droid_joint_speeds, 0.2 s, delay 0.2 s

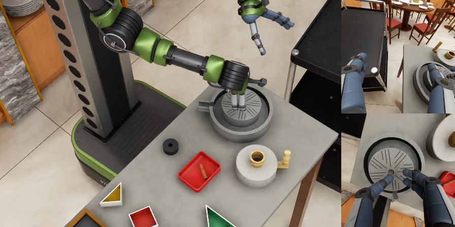R joints -16 22 62 41 -88 75, 557 -7 127, 7 5 -100, 44 -90 -1, 20, tips 0 -19 146, 12 18 147, -12 18 146. L joints 17 -14 100 67 -66 29, 540 217 209, 85 -7 -52, -6 -100 3, 126, tips 0 75 145, 12 -74 147, -12 -74 147. Torso joints 816. Base. Camera 1087 -926 1624, -38 42 -83, 80 60 -6

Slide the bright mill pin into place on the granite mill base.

[0.00, -0.02, 0.08, -0.02, -0.04, 0.04, 0.81, 0.000, 0.000, 0.000, 0.000, 0.000, 0.000, 0.000, 0.000, 0.000, 0.00, 0.00, -0.01, 0.00, 0.00, 0.00, 0.00, 0.000, 0.000, 0.000, 0.000, 0.000, 0.000, 0.000, 0.000, 0.000, 0.001, 0.000, 0.000, 0.00]
